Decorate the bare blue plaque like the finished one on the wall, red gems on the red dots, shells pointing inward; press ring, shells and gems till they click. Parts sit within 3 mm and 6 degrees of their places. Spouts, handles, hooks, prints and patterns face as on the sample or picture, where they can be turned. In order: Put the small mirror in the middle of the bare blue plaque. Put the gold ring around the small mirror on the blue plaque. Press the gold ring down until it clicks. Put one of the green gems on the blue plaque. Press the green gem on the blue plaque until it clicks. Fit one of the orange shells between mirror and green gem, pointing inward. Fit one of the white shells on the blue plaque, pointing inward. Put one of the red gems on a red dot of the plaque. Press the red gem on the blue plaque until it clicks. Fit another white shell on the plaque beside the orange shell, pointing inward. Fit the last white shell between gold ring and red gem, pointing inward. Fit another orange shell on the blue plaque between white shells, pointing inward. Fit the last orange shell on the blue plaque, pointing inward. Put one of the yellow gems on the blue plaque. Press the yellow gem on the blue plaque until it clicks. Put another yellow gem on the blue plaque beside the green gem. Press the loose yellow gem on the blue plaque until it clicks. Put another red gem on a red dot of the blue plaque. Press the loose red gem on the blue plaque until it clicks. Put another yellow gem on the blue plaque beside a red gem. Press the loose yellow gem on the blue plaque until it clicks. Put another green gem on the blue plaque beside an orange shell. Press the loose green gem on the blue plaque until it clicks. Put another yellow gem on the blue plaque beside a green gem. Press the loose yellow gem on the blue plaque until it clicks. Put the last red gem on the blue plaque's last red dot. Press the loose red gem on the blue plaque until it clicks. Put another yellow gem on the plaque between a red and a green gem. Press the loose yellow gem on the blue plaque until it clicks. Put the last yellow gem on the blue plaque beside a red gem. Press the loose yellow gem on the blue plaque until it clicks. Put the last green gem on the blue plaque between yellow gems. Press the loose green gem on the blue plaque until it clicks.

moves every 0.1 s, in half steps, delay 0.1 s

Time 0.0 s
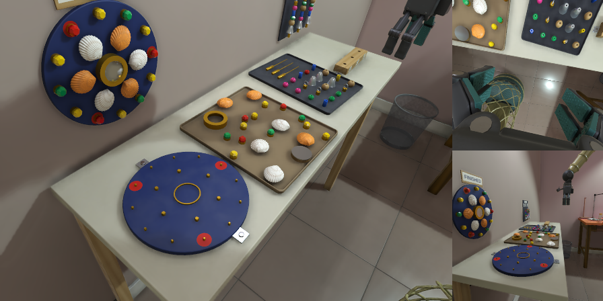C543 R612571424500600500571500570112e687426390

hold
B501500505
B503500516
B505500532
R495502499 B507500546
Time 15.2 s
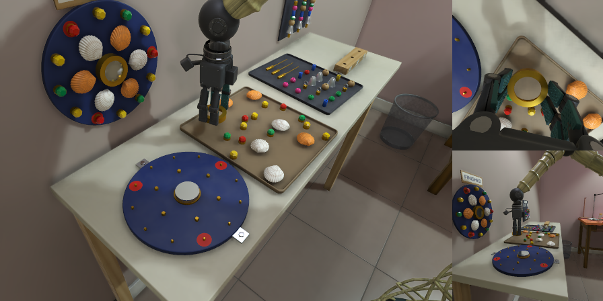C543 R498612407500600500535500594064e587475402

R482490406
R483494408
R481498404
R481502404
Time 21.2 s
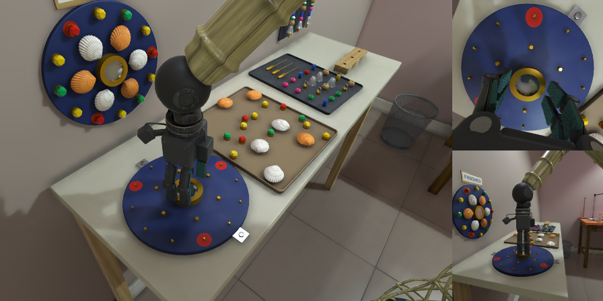C543 R486617350500600500535500594058e573479364

hold
hold
hold
R500506500
R500514500
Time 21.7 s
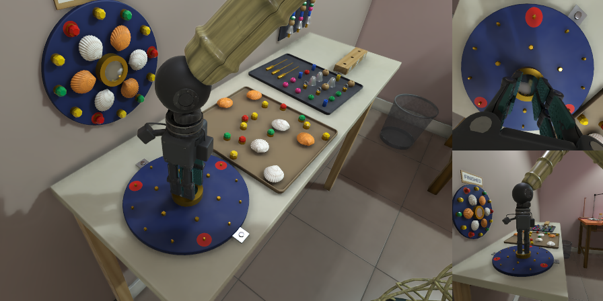C543 R486617350500600500535500594030e573479364

R500532500
R500548500
R502554499
R500550500
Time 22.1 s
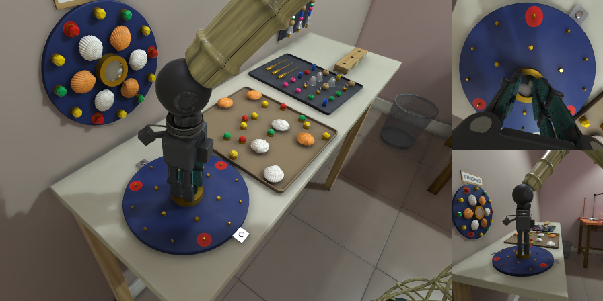C543 R486618350499600500535500594030e572480364

R500524500
R500498500
R500492500
R500490500499500503540
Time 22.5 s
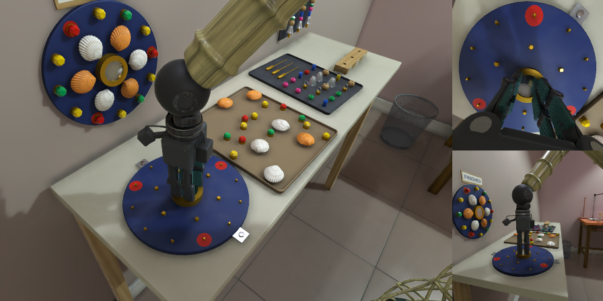C543 R486618350501600500535500594030e573480364

R502494499499500503540
R500498500500500500540
R500500500500500500528
hold
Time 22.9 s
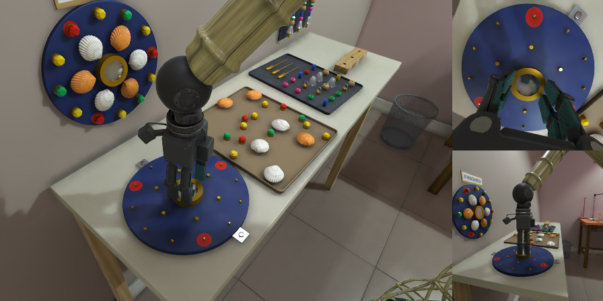C543 R486617350500600500535500594069e573479364

hold
R500502500
R500516500e494512506
R500528500e489520504
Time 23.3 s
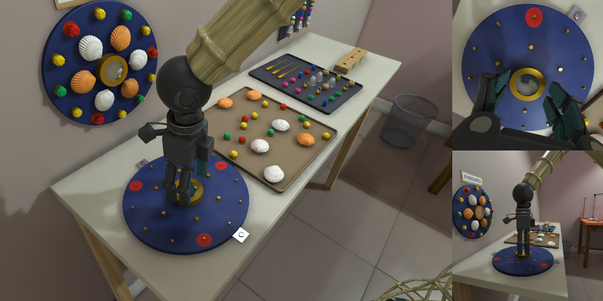C543 R486617350499600500535500594072e573479364

R500524500e491516501
R499512498e496508500
hold
hold
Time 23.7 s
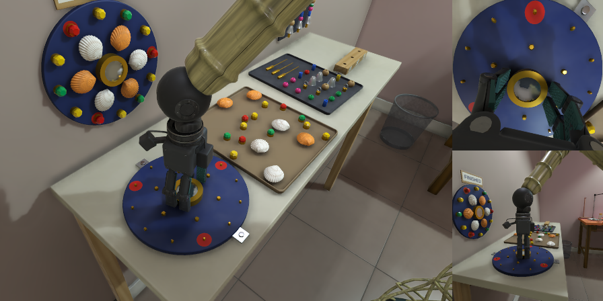C543 R486622350500600500535500594072e571482365

R501500502500500500460
R500500500500500500460
R500500500500500500460
R500500500500500500490
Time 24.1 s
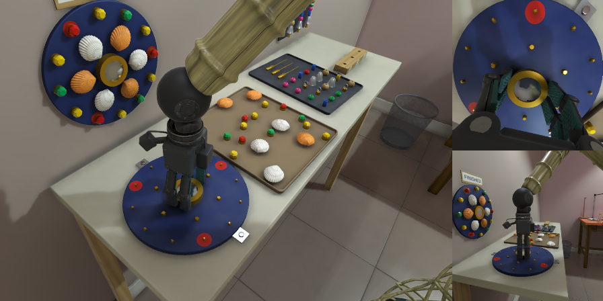C543 R486622350500600500535501594065e571482365

R502498499502500499490
R502494499502500499490
R502490499
hold
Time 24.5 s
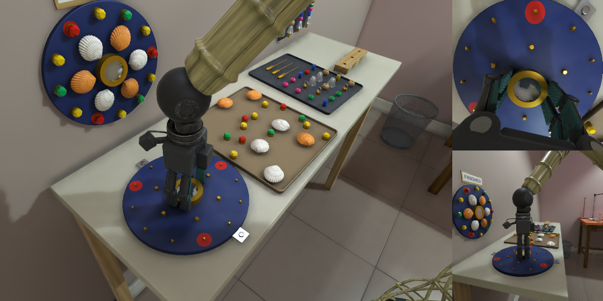C543 R486622350500600500535500594064e572481365

hold
hold
R500492500
R500494500
R500494500500500500500
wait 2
R502494499500500500510
R502494499500500500507
hold
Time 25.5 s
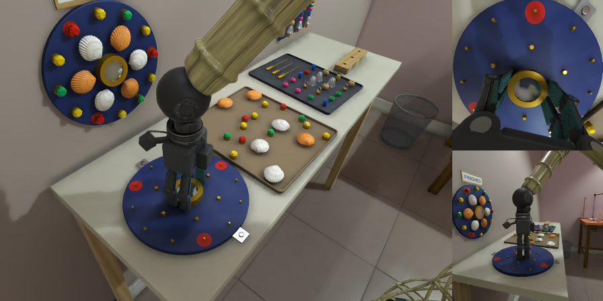C543 R486621350500600500535500594070e572481365

R500502500
R500494500
R500476500
R514462512500494500500
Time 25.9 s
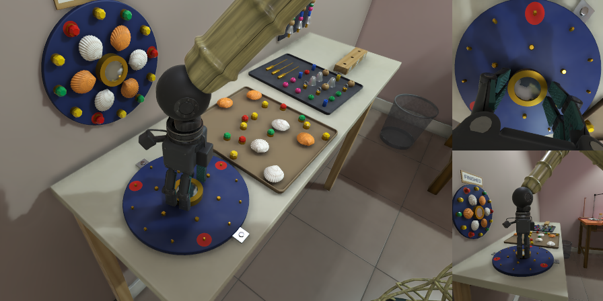C543 R486620350500600500535500594071e572481365

R536458537500482500500
R553464559500468500460
R566476568500456500460
R569486571500450500460
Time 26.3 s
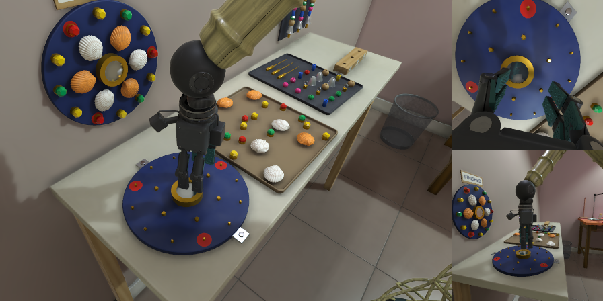C543 R493612357499600500522500598070e578472372

R570492572502450499475
R571496574501450497500e546482591
R570498575501450497500
R570502575500450500500
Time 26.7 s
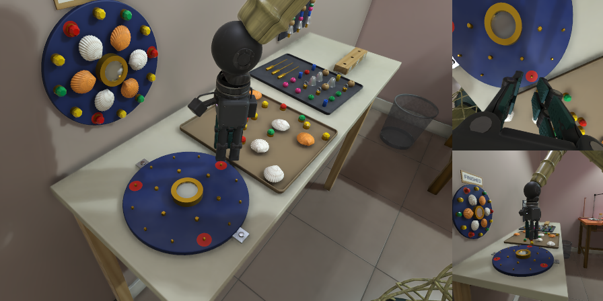C543 R508610373499600500484500599028e588465390

R569504573500450500500
R569506571502450499500
R569510571502450499500
R562516566499450498500e549512583
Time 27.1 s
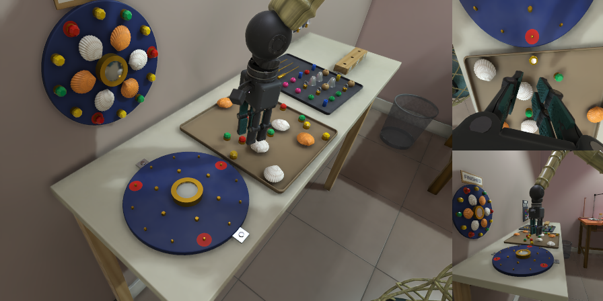C543 R523611389499600500448500585028e600463408

R550520554499450498500e542520575
R535522535502454499500e527522554
R519520517502462499500e513520534
R507512508500476500500
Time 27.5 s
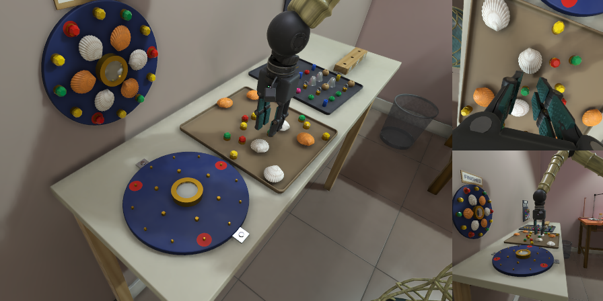C543 R535615401500600500420500560028e609467424

R501504502500490500500
R500500500
hold
hold
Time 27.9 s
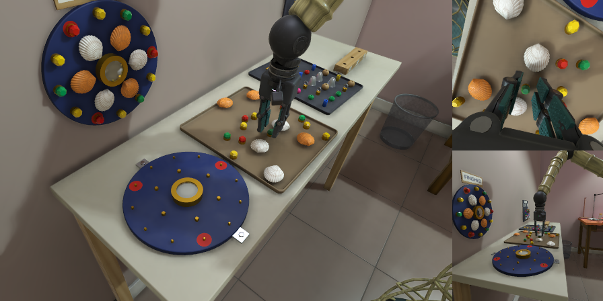C543 R536617402500600500414500551028e610469426

hold
R500516500500500500496
R499532498
R499528498
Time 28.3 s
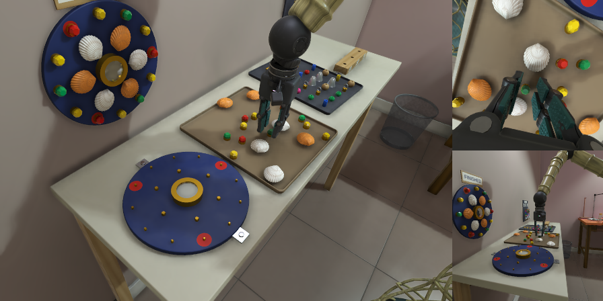C543 R536618402500600500414500551025e609470426

R500512500
hold
R502498499500500500475
hold
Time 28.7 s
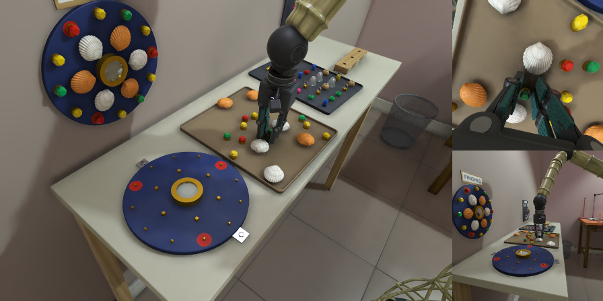C543 R536622402500600500414500551024e607472426

hold
hold
R500496500
R500476500
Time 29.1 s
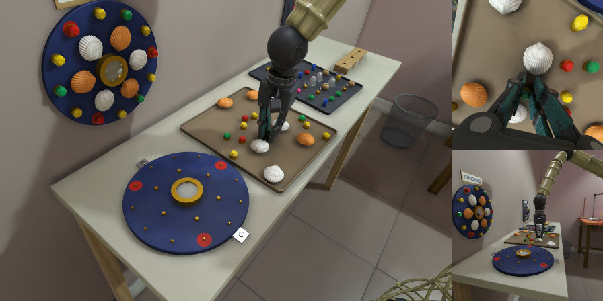C543 R535622402500600500414500551018e607471426

R499452494
R490444471
R479450445e497476472
R470466425e478482459
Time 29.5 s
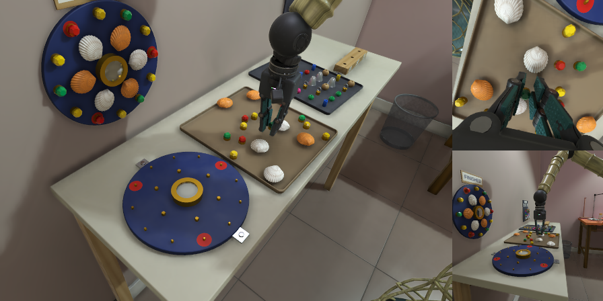C543 R535614400500600499414500551018e610467425

R467480415e466490450
R467488413e461494446
R466492411e461498446
R466496411e459502445
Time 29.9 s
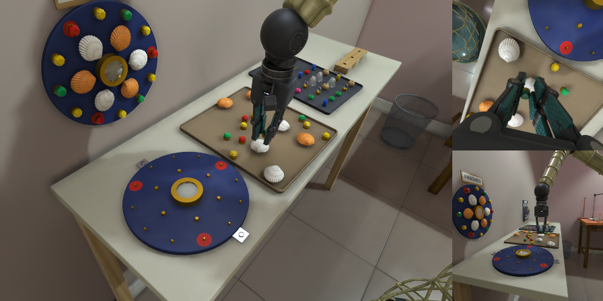C543 R528608382500600500414500551018e603464414

R466500411e459506443
R466502411e459508443
R467506413e459512443
R467510413e458516441
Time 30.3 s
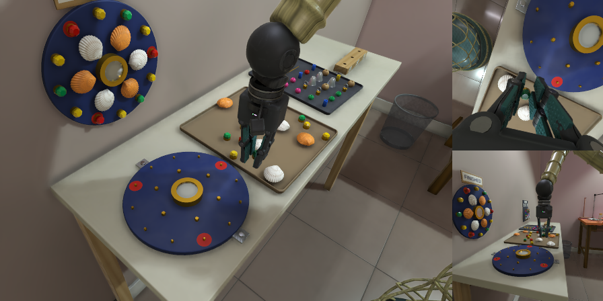C543 R520608363500600500414500551018e594465401

R469518416e458520441
R475524434e463522452
R483530455e469524467
R491530477e480520482
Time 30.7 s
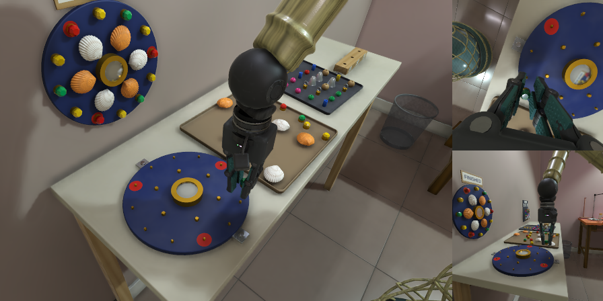C543 R513612345500600500414500551018e585469389

R499524494e489514493
R500516500e493510500
R500510500
hold
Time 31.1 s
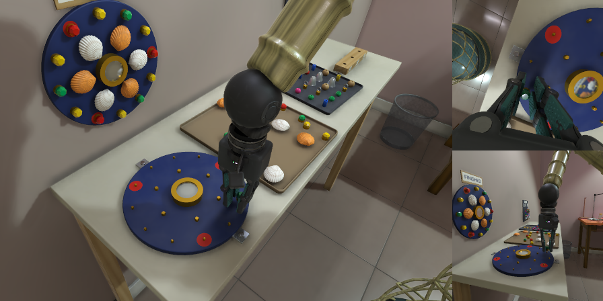C543 R512617343500600500414500551018e582473386

hold
hold
R501502502
R501506502
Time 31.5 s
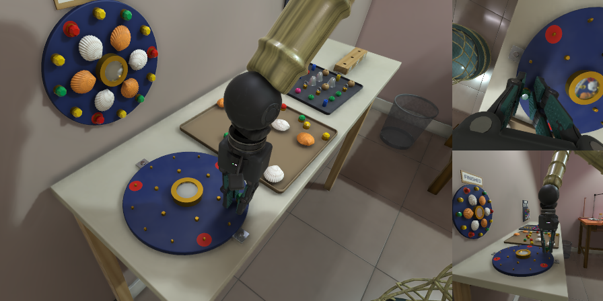C543 R512618343500600500414500551018e581473386

R500512500
R500514500
hold
R502502499
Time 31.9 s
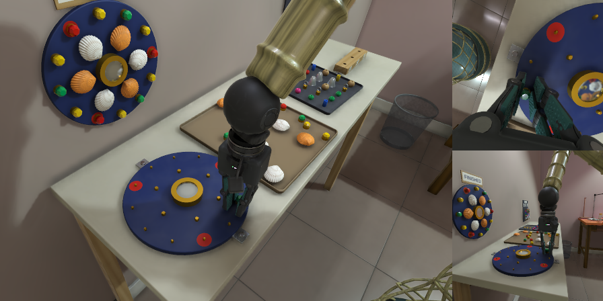C543 R512620343500600500414500551018e580474386

hold
hold
R500526500
R500548500
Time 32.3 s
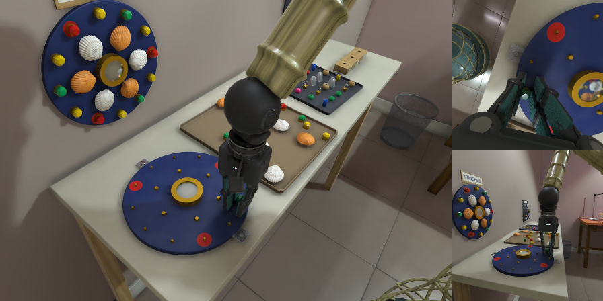C543 R512620343500600500414500551018e580474385

R500552500
R500552500
hold
hold
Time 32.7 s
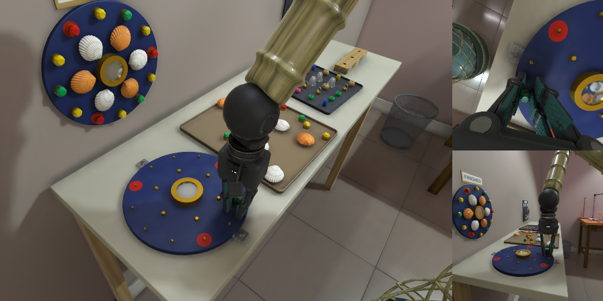C543 R512622343500600501414500551018e579476384

hold
R500516500
R500494500
R500488500
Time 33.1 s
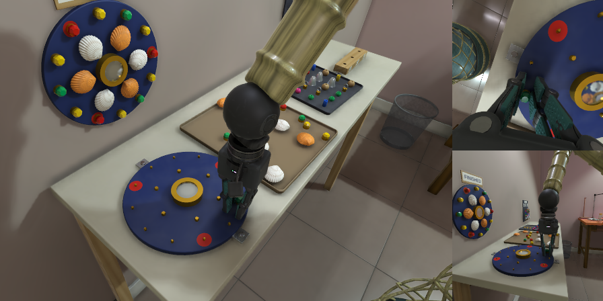C543 R512622343500600500414500551017e579476384

R502490499
R502500499
R500504500
hold
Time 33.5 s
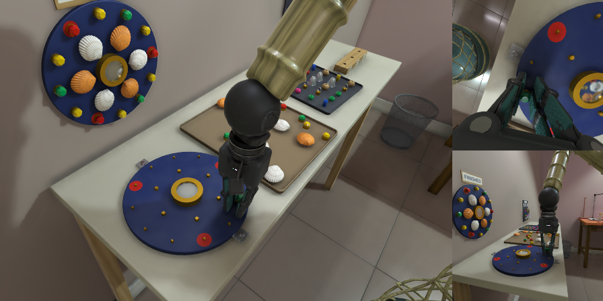C543 R512621343500600500414500551017e580474385

R500500500
hold
hold
R500504500
R500504500500500500510
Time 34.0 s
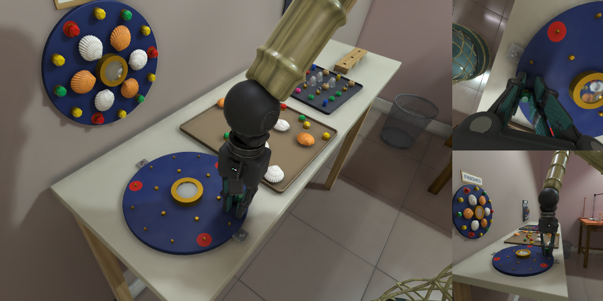C543 R512621343500600500414500551017e580475385

R500502500500500500506
hold
R502500499
R502498499
